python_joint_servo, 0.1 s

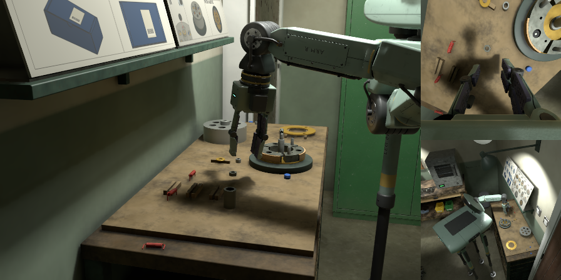R joints -70 109 70 119 64 90 40, 628 13 950, 9 -11 -99, -99 5 -9, 43. Torso joints 583. Camera 995 932 1244, -28 -92 -27, -95 30 -1
arm.servo_j([-1.230, 1.897, 1.213, 2.068, 1.111, 1.565, 0.696])
arm.gripper.move(0.043)
torso.move(0.583)

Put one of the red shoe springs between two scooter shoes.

arm.servo_j([-1.182, 1.865, 1.277, 1.941, 1.190, 1.528, 0.530])
